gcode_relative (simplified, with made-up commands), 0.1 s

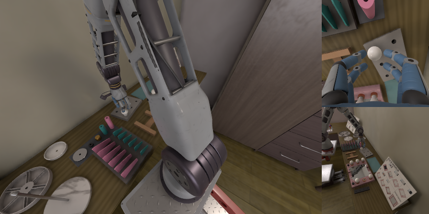R 789 -36 97, 0 -1 -100, 100 2 0, 39, tips 18 -27 147, 18 27 146, -18 27 147, -18 -28 147. Base. Camera 296 133 571, 49 -50 -72, -71 -70 0

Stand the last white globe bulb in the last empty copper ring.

G91 G1 X-0.1 Y0.0 Z-0.9 A0.0 B0.0 C0.0 S38.7
